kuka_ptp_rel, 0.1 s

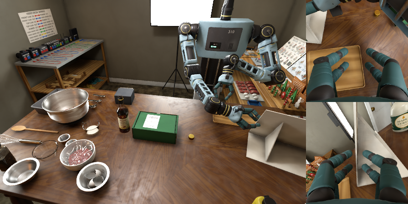R joints 33 -13 -17 50 77 -59 33, 553 156 1034, 15 96 -22, 83 -25 -51, 21, tips 18 -17 131, 19 20 131, -19 19 131, -19 -18 131. L joints 29 25 -69 133 9 -102 153, 363 18 1044, 51 -12 -85, -22 -98 0, 38, tips 19 27 131, 19 -27 131, -19 -28 131, -19 27 131. Torso joints 857. Base. Camera 1261 -218 1581, -81 -16 -56, -19 98 -1

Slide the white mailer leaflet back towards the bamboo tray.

R: PTP_REL {A1 0.08, A2 0.01, A3 -0.16, A4 -0.17, A5 0.21, A6 0.13, A7 -0.10}
R: GRIP(13.2)
R: SET_thumb({thumb_x 0.0, thumb_y 1.5, thumb_z 0.0})
R: SET_index({index_x 0.0, index_y -1.2, index_z 0.0})
R: SET_middle({middle_x 0.0, middle_y -1.4, middle_z 0.0})
R: SET_ring({ring_x 0.0, ring_y 1.4, ring_z 0.0})
L: GRIP(38.8)
